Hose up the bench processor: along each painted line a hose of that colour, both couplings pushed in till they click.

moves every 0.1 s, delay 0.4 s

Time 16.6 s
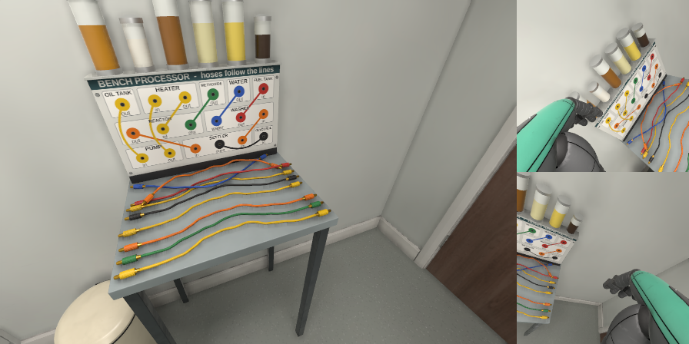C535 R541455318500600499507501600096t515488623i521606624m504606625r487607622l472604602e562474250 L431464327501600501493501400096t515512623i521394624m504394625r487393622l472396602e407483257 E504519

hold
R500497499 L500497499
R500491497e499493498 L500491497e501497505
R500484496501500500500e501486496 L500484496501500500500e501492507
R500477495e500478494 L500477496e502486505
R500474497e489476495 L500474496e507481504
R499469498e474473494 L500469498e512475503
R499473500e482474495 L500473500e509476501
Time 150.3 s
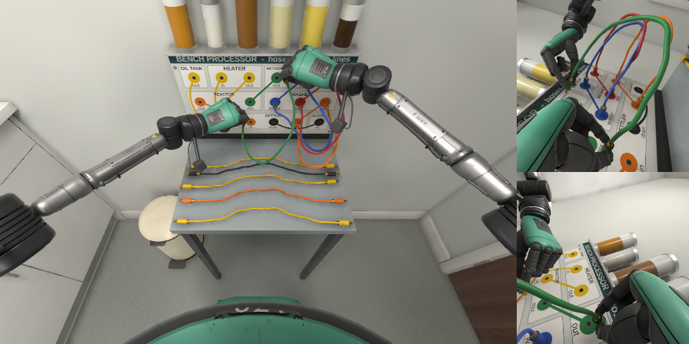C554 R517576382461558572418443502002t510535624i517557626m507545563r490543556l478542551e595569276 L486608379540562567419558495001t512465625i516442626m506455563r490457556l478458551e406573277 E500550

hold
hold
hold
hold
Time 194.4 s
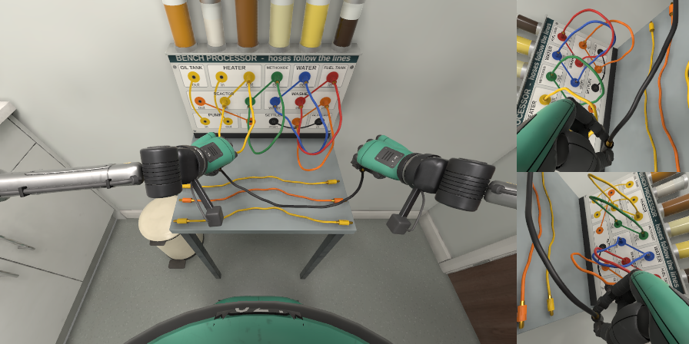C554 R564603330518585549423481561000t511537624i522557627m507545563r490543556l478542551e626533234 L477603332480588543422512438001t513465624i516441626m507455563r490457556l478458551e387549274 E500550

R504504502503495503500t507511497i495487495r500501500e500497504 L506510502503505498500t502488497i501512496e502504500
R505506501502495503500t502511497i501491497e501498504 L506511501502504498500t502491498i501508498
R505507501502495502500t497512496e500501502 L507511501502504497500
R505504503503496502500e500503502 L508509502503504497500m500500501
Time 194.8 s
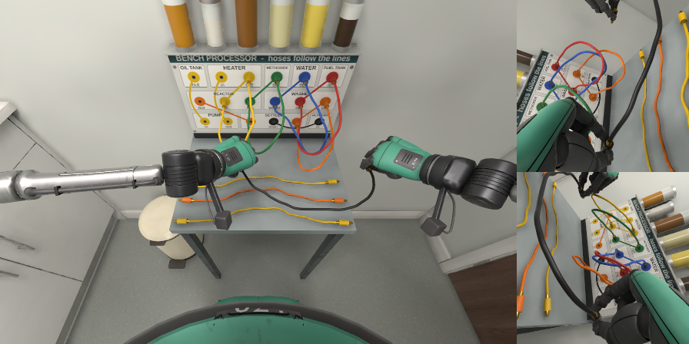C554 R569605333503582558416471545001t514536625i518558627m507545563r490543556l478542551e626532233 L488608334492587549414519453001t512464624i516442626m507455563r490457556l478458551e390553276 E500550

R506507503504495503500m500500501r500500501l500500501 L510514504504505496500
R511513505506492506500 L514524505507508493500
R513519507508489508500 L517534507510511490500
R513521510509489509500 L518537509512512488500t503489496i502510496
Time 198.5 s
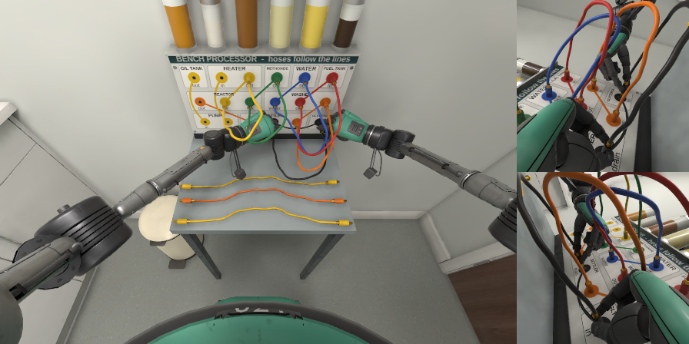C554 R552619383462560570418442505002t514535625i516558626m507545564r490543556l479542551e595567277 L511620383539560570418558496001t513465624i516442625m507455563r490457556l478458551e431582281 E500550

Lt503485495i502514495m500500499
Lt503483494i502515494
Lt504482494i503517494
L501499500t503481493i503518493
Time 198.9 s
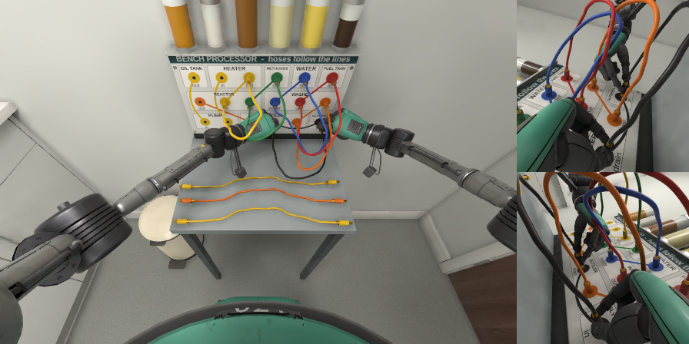C554 R552619383462560570418442505002t514535625i516558626m507545564r490543556l479542551e595567277 L510620384538560570418557495001t512465624i516442626m507455563r490457557l478458552e431581281 E500550

Lt504481493
hold
hold
R500500500 L500500500
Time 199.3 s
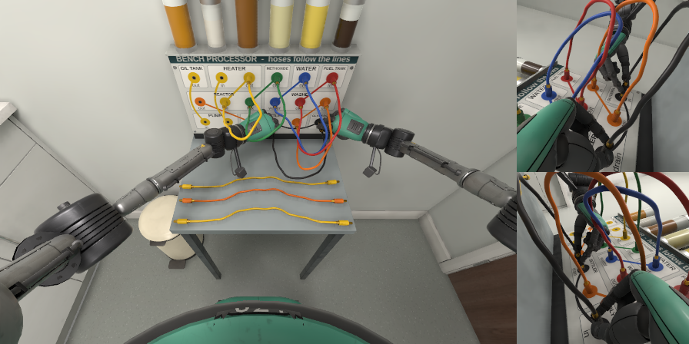C554 R552619383462560570418442505002t514535625i516558626m507545564r490543556l479542551e595567277 L511620384538560570418557495001t512464624i516442626m507455563r490457556l478458551e431581281 E500550

R500500501 L500501501499499500500
R500500503 L500501502
R500500504 L500500503
R500500505 L499499505
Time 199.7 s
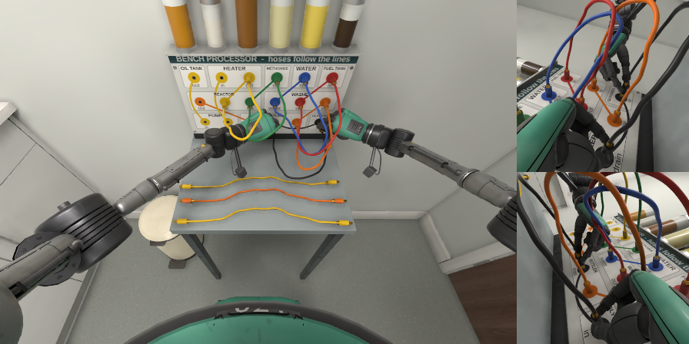C554 R552619383462560570418442505002t514535625i516558626m507545564r490543556l479542551e595567277 L511620384538560570418557496001t512464624i516442626m507455563r490457556l478458551e431581281 E500550

R500500505 L499500505
L500500504
Rt502513496i502488496
Rt502514495i502486495
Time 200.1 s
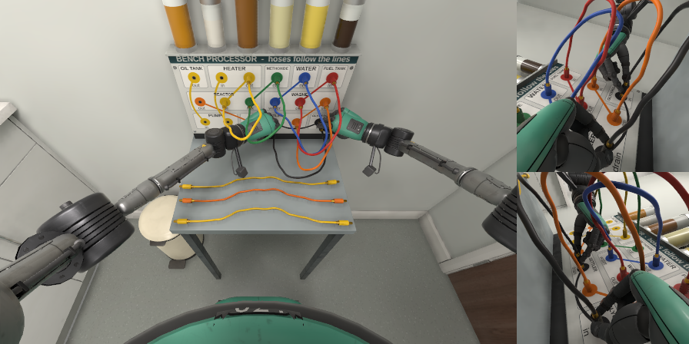C554 R552619385462560570418442505002t514535625i516558626m507545564r490543556l479542551e594567278 L511620385538561570418557494001t512464624i516442626m507455563r490457556l478458551e432581282 E500550

Rt501513496i501488496m500500499
Rt502512497
Rt502514496i502487496
R500500502t503519494i503482494 L500500502t504477491i504521491
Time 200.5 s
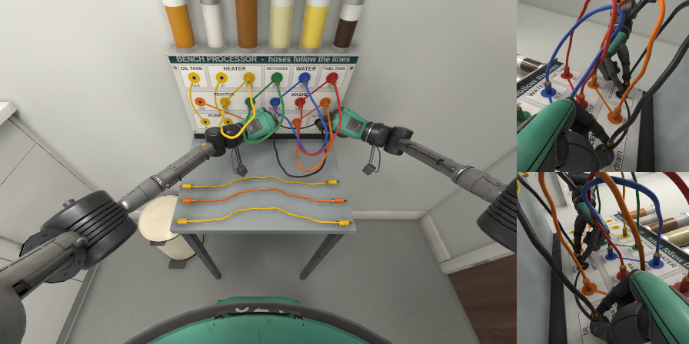C554 R552619385462560570418442505002t514535625i517558626m507545564r490543556l479542551e593567279 L511620386538561570418557494001t513464624i516442626m507455563r490457556l478458551e433581282 E500550

R500500504t503523492i504479491 L500500504t504476491i504522491
R499500505t503525491i503476490l500500499 L499500506
R500501507t503528489i505475488 L499500507t504476490i504522490
R500501509 L499500509
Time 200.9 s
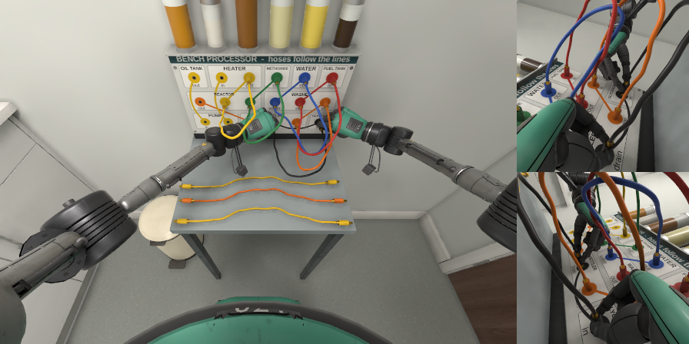C554 R552619386462560570418442505002t514534625i517557627m507545563r490543556l479542551e593567279 L511620386538561570418557494001t513464624i516442626m507455563r490457556l478458551e433581283 E500550

R500501510 L499500510
R500501509 L499501510
hold
R500501506 L499501506
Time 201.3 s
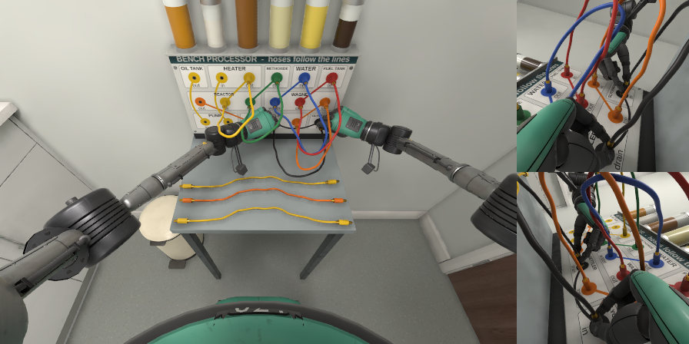C554 R552619387461560570419442504001t514534625i516556626m507545563r490543556l478542551e590567282 L510620387538561570418557494000t513464624i517443625m507455563r490457556l478458551e434580284 E500550

R500501501 L500501501
R500501498 L501500498
hold
hold
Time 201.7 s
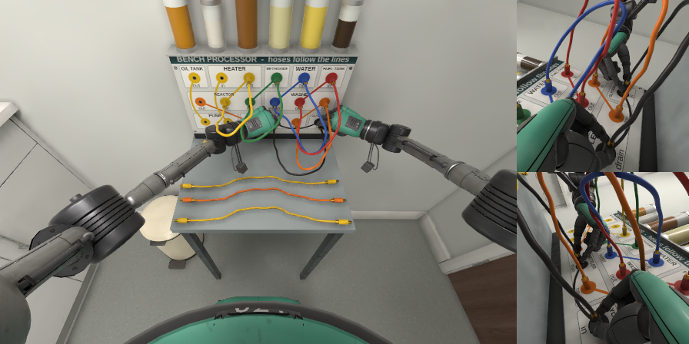C553 R552619388461560570418442504001t515534625i516555626m507545563r490543556l478542551e589567283 L511620388538560570418558495001t514465624i517443625m507455563r490457556l478458551e435580285 E500550

hold
Rt503525491i504478491
Rt502518495i502486495
Rt502515496i502488496 Lt503480493i503517493
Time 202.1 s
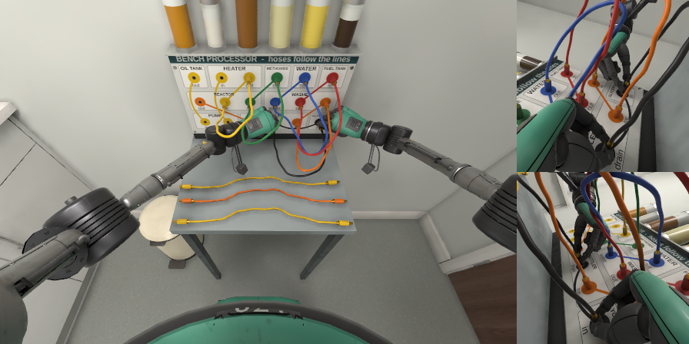C554 R552619386462560570419442505001t514534625i516556626m507545563r490543556l478542551e592567280 L511620387538561570418557494000t513465624i516443625m507455563r490457556l478458551e434580283 E500550

Rt502511497i502492497m500500502r500499501l500499501 Lt501492498i501507498
Rt501503498i500500499m500498504r500498504l501499503 Lt500501500i499500500
Rt501496499i499507499m499499509r500498508l500499505 L500500499t500501500i499499500
Rt501495499i499507499m499499506r500499505l500499505 Lt500501500i500498500
Ri499507499m500500505l500499503 Lt500501500i500498500
Ri499504500m500500504r500500502 Lt501504499i500495499m500500501r500501501l500500501
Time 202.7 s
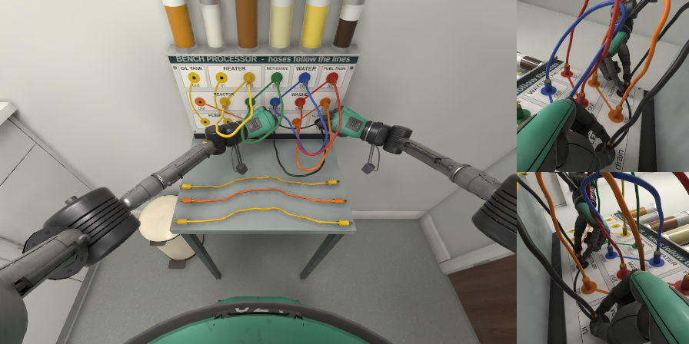C554 R552619386462560570419442505002t514534625i516557626m507544565r490542557l478541552e592567280 L511620387538561570418557494002t513466625i516442626m507455563r490457556l478458551e434580283 E500550

Ri499501501m500501505l500500502 Lt501505500i499495500m500501505r500502503l501501504
Rm500501505 Lt502503500m500501504r500503505l500501503
Ri500499500r500500502 Lm499501507r500502506l501502505
Rl501500501 Lm499500505l500500503
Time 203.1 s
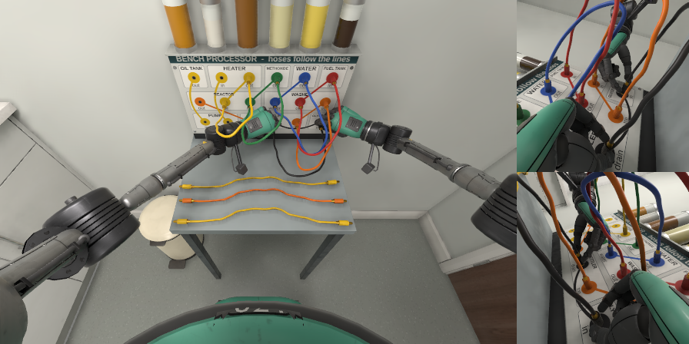C554 R552620386462560570419442505010t515529624i515565625m506543573r490541563l478540557e591567280 L511620386538561570418557494007t513469624i516438625m507455563r490457556l478458551e434580283 E500550

R500500495m499500500 L500500496l500500503
R500501491 L499500493m500499503r500500502l500500502
R500501488l500499501 L499500490m500500502r500500502
R500501488m500500499 L499500490m500500502r500500502l500500501
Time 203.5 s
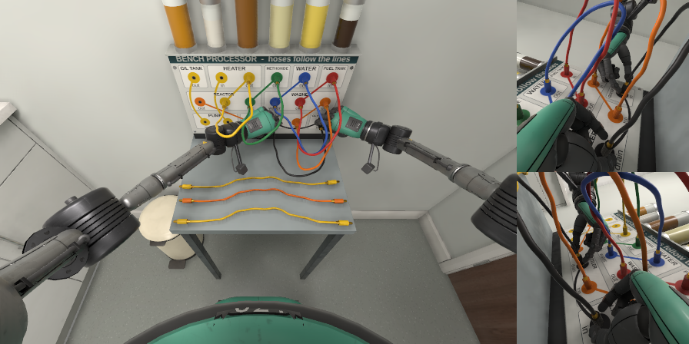C554 R552620386462560570419442505010t515529624i515564625m507544577r490541565l478540558e591567280 L511620386538561570418557494010t515471624i515435626m506457570r490460562l478460556e434580283 E500550

R500500492 L500501492m500500502r500500502l500500501
Rm500500498
Rm500499498
Ll500501501
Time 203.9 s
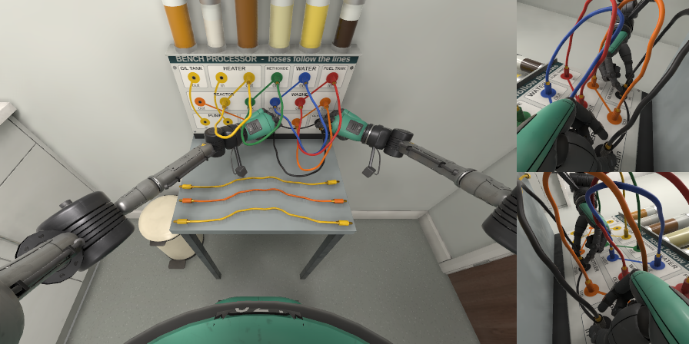C554 R552620383462560570418442505010t515529624i515564625m506544577r490541566l479539559e595567276 L511620384538561570418557494010t515471624i515435626m506456573r490460565l478460558e431581281 E500550

Ll501501501
hold
Rt500503500i500497500 Lt500496500i500504500
R501499500t500505500i501495500 L499499500t500495500i500506500
R502499500t500505500 Lt500495500i500506500
Rt500505500i501495500 Lt500495500i501506500
Rt500504500i500495500 Lt500495500i501506500
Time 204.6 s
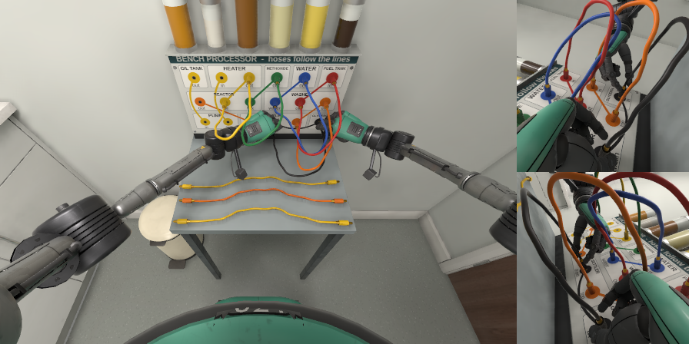C554 R552620382462560570418442505010t515529624i515564625m506544575r490541566l479539560e596567276 L510621383538561570418557494010t515471624i515435626m506456574r490460566l479461560e430582281 E500550

Rt500504500 Lt500495500i501506500
Rt500505500i500498500 Lt500495500i500501500
Rt500501500 Lt501491497i502511496
Rt501514495i502485495m500500498r500500499l500500499 Lt502477491i504525489m500500497r500500497l500500498
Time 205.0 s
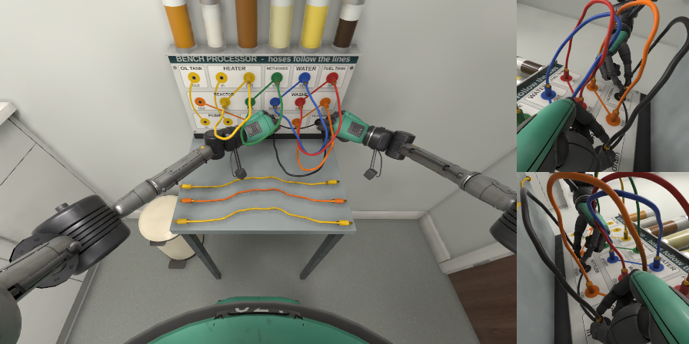C554 R552620382462560570418442505001t515535624i516558626m506543574r490541566l479539560e596567276 L510621383538561570418557494001t515465625i516442626m506456574r490460566l479461560e430582281 E500550

R499499501t503526489i505473488m500500497r500500497l501500497 L499499501t504465483i507536481
R498499501t504533483i507466481m500500497 L499499502t504463482i507537480m500500497r500500497l501500497
Rm500500497r500500497l501501497 L499499505m500500497r500500497l501500497
R499499502m500500497r500500497l501501497 L498500508m500500497
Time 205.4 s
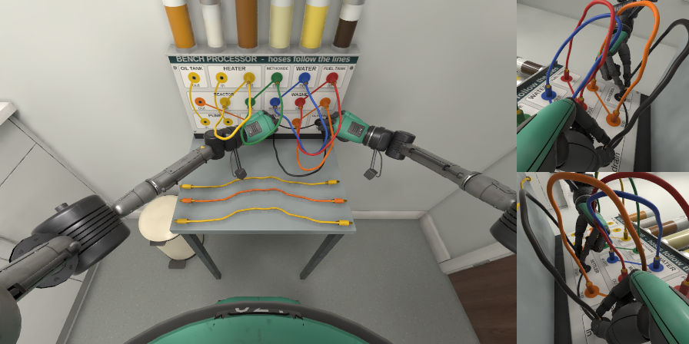C554 R552620382462560570418442505000t515537625i516557626m506543574r490541566l479539560e596567276 L510620383538561570418557494000t515464625i517446626m506456574r490460566l479461560e430582281 E500550

R500500504m500500497 L496500514m500500497r500500497l500500498
R500500507t504533483i507466481m500500497r500500497l500500498 L495500518m500500497r500500497l500500498
R501501511m500500497l500500498 L494501519m500500497l500500498
R501502514m500500497r499500497l500500498 L495502517m500500497r499499497l500499498
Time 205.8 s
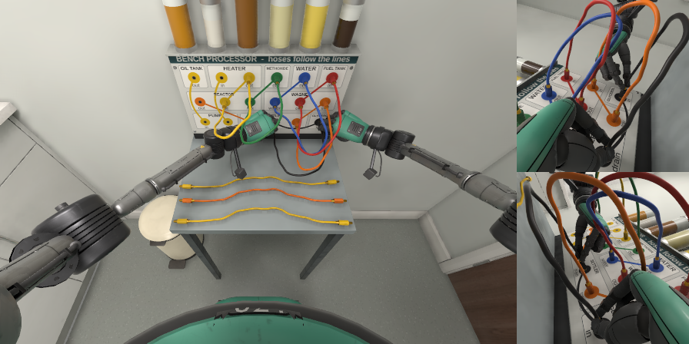C554 R552620382462560570418442505000t516538624i516555626m506544571r490541562l479539556e596567276 L510620383538561570418557495000t516462625i516446626m506456570r491460562l479461556e430581282 E500550

R501502517m500500497l500501498 Lm500500497l500499498
R501502519m500500497r500501498
Rm500501498l500501499 Lm500499498r500499499l500499499
R501502514m500501498l500501499 Ll500499499
